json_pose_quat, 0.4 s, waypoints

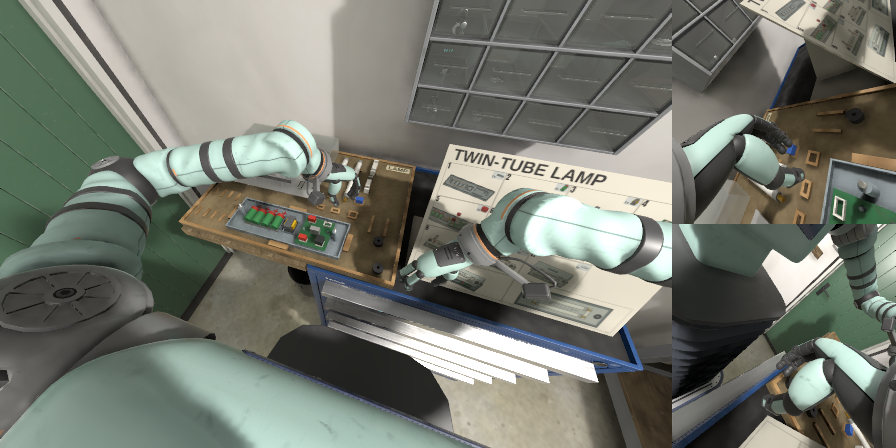R 283 -78 1060, 1 0 -100, -34 94 0, 37, tips 13 15 104, 20 64 106, 5 64 105. L 434 123 1074, 4 -4 -100, -78 62 -5, 30, tips 13 -18 105, 20 -61 105, 6 -60 105. Base. Head 18 52. Camera 81 24 1472, 56 19 -81, 31 -95 -1
{"right": {"position": [0.283, -0.078, 1.060], "rotation": [0.003, -0.172, 0.985, -0.002], "gripper": 0.037, "thumb": [0.013, 0.015, 0.104], "index": [0.020, 0.064, 0.106], "middle": [0.005, 0.064, 0.105]}, "left": {"position": [0.434, 0.123, 1.074], "rotation": [0.011, -0.435, 0.900, -0.025], "gripper": 0.030, "thumb": [0.013, -0.018, 0.105], "index": [0.020, -0.061, 0.105], "middle": [0.006, -0.060, 0.105]}, "base": [0.000, 0.000, 0.000], "head": [0.315, 0.908]}

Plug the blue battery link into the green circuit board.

{"right": {"position": [0.283, -0.079, 1.059], "rotation": [0.002, -0.172, 0.985, -0.001], "thumb": [0.013, 0.015, 0.105]}, "left": {"position": [0.487, 0.105, 1.065], "rotation": [0.004, -0.652, 0.758, -0.007], "thumb": [0.013, -0.017, 0.105]}, "head": [0.314, 0.908]}
